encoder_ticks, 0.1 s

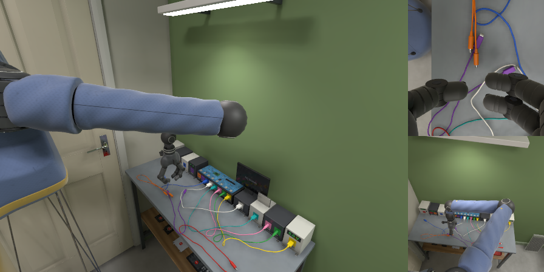R joints 80 37 -105 114 -74 -16 171, 621 -144 125, 1 0 -100, 100 -9 1, 19, tips 0 -21 159, 15 20 160, -15 20 160. Torso joints 890. Base. Camera 37 -882 814, 69 60 -41, 66 -75 1
2960,2466,856,3344,1206,1863,3992,19,0,-21,159,15,20,160,-15,20,160,890,0,0,2048

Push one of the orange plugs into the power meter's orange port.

2942,2461,850,3333,1224,1831,3972,19,0,-22,159,15,20,160,-15,20,160,890,0,0,2048
